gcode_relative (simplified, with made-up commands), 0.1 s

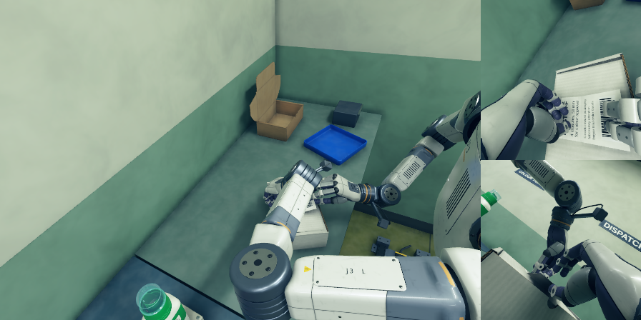R 418 -90 892, 85 32 -41, 32 31 90, 20, tips 16 27 125, 24 62 125, 6 62 125, -10 42 62, -22 40 57. L 501 -41 874, -5 2 -100, -88 48 6, 8, tips 15 -34 124, 21 -58 125, 4 -58 124, -13 -60 122, -28 -62 109. Base. Camera 283 508 1564, 43 -64 -64, -87 -49 -9

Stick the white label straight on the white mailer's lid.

T1 G91 G1 X-0.7 Y-0.4 Z0.2 A0.1 B-0.2 C0.0 S18.2
T1 M100 (thumb) -0.6 1.6 -0.1
T1 M100 (ring) 0.0 0.1 1.0
T2 G91 G1 X0.0 Y0.0 Z0.0 A0.0 B0.0 C0.0 S16.6
